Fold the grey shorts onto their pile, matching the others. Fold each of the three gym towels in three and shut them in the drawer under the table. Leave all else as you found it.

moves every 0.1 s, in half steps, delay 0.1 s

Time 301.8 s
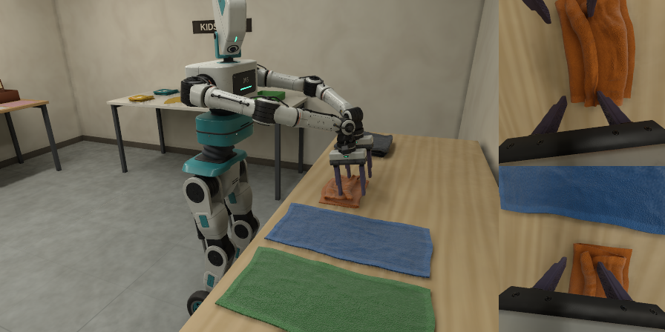C521 R591646553516598493411518542075e508561545 L610646594515599493411517542075e569560665

R503482497 L502482499
R502488499 L502488499
hold
L500500500
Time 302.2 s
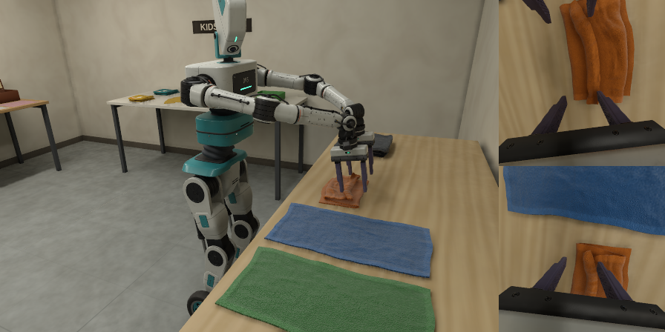C521 R591643553516598492411518542075e509559544 L611643594516598493411517542075e569558665

hold
R500500500500498500460 L498500501500500500460
R496500506501498504460 L493500503501500504460
R490500513505500507460 L484500504502500506460
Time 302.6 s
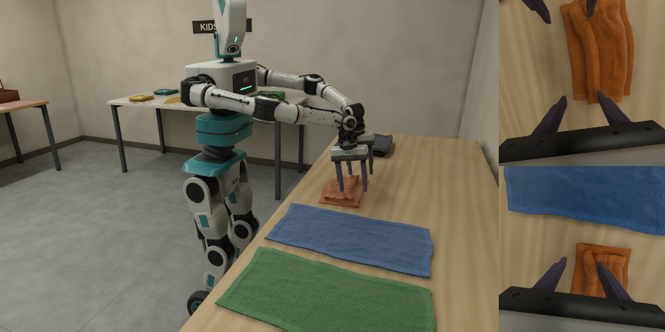C521 R591643553515599493410517541061e509560545 L610643594515599493411516542075e569558665

R484500519505500509460 L475502503503500507500
R482502520504500509478 L472502505506500510460
R480502521504500511500 L470502505506500510478
R482502520504500511500 L471502507504500511500
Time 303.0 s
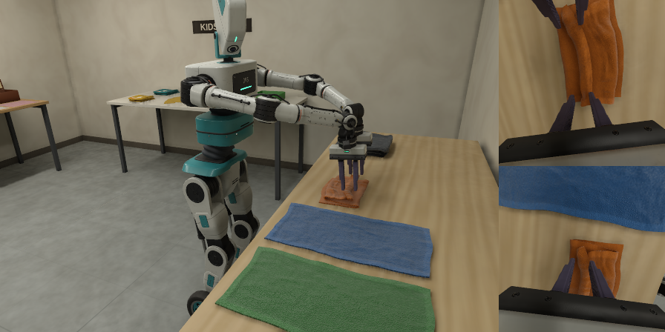C521 R587643557508600497410509542017e510560547 L604643595508600496410509543035e569558664

R483504517504500509500 L474504506504500511500
R487504516504500509500 L481506505505500509500
R491506510 L486508501502500506500
R493508505501500504500 L490510502501500504500
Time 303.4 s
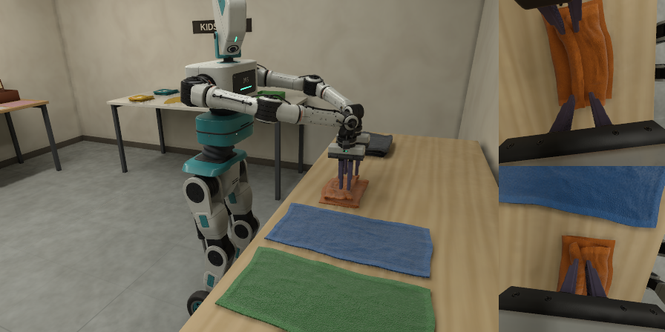C521 R585644560502600499409502542017e511561549 L600644596502600499410502543035e569559663

R496514501 L494512502
R499518503503500501500 L497516499501500502500
R499518503 L500518500
R498518501 L500518500
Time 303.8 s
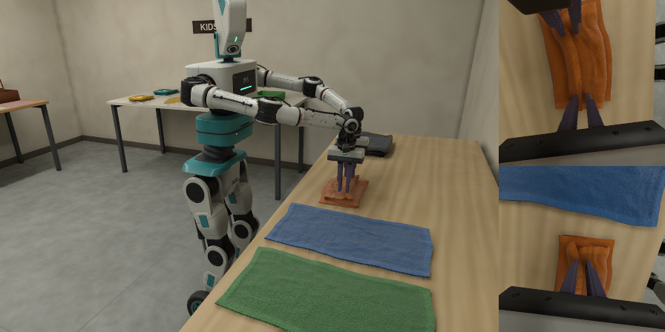C521 R584647561501600501409500542017e511563550 L599647596500600500410500543017e568561662

R500516500 L498516501
R500514500 L500514500
hold
hold
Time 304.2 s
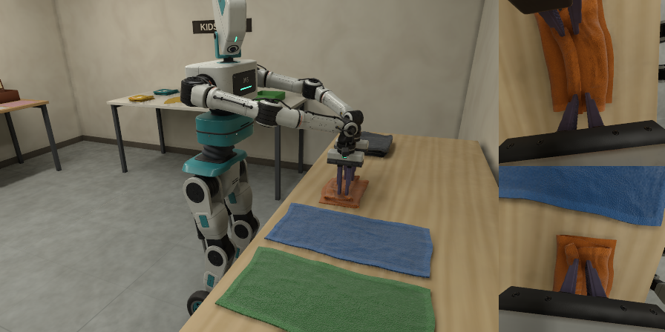C521 R584650561501600500409500542017e511565551 L599650596500600500410500543017e568563662

hold
R500500500 L500500500
R500502500 L500504500
R500504500 L500506500
L500506500
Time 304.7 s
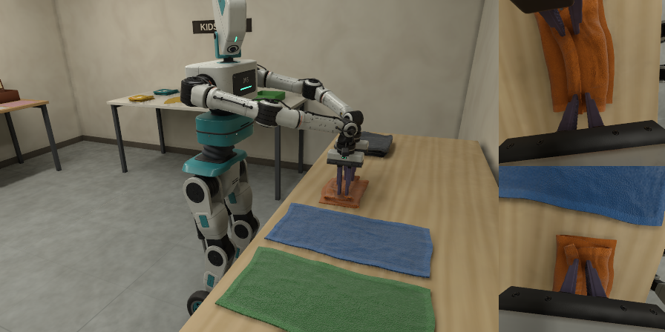C521 R584651561501600500409501542017e511565551 L599651596500600500410500543017e567563662

R500502500 L500504500
L498506501
R500502500
L500504500
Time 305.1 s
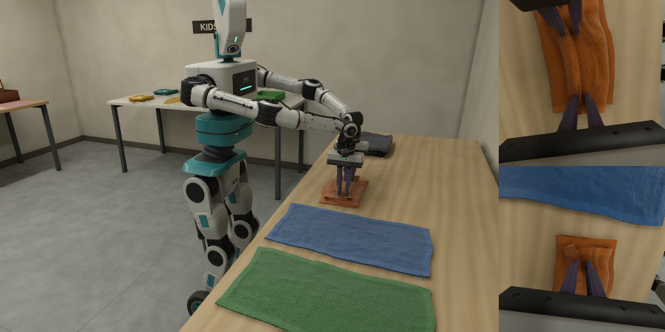C521 R584651561501600500409501542017e511565551 L599651596500600500410500543017e567563661

R500504500 L500504500
hold
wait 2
R500502500 L500504500
R500502500501500502500
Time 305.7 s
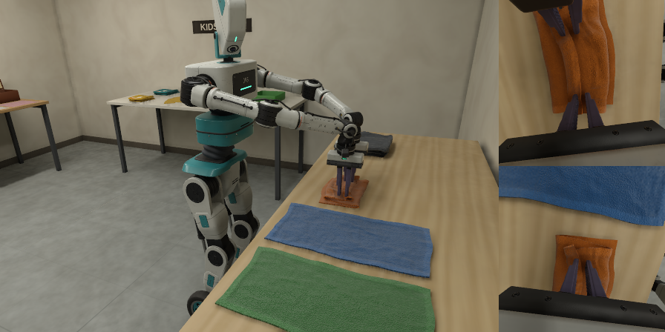C521 R584651561501600500409501542017e511565551 L599652596500600500410501543017e567563661

R500504500
L500504500
hold
hold
